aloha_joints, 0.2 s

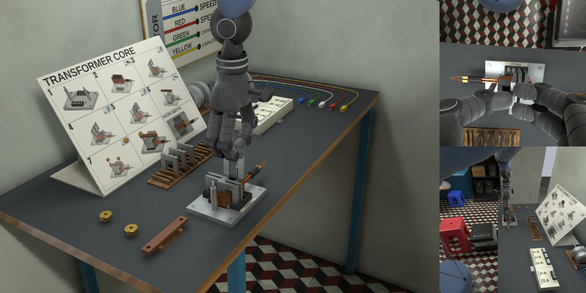R joints -15 117 9 134 -66 13 109, 492 -490 947, 0 1 -100, 84 54 1, 0, tips 0 -12 159, 15 10 160, -15 10 160. Torso joints 621. Camera 833 262 1390, -34 -82 -46, -92 40 -5
[-0.264, 2.037, 0.149, 2.333, -1.151, 0.222, 1.905, 0.00, 0.000, -0.012, 0.159, 0.015, 0.010, 0.160, -0.015, 0.010, 0.160, 0.621]

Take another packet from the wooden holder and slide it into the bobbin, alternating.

[-0.300, 2.064, 0.164, 2.326, -1.149, 0.229, 1.900, 0.00, 0.000, -0.006, 0.155, 0.015, 0.005, 0.157, -0.015, 0.005, 0.158, 0.621]
